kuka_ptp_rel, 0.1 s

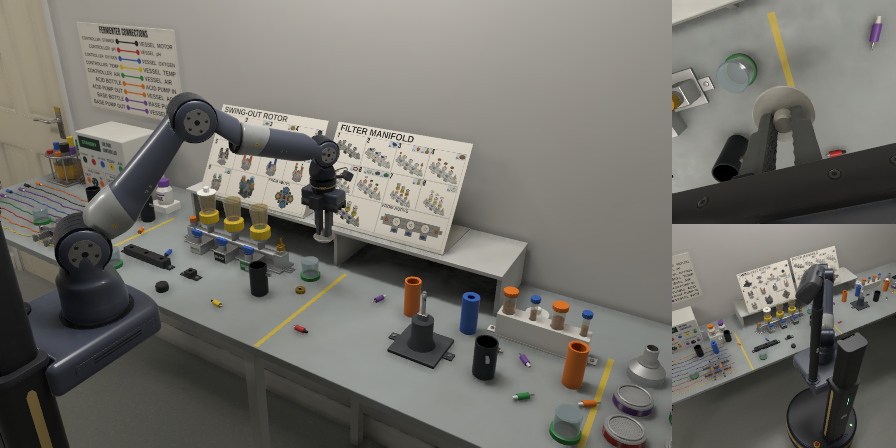R joints 32 52 54 0 73 -31, 557 -307 180, 0 0 -100, -1 -100 0, 16. Torso joints 576. Base. Camera -588 -1071 853, 76 48 -43, 53 -85 -1

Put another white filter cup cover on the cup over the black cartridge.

PTP_REL {A1 -1.87, A2 -2.05, A3 1.40, A4 0.01, A5 0.64, A6 1.88}
GRIP(9.4)
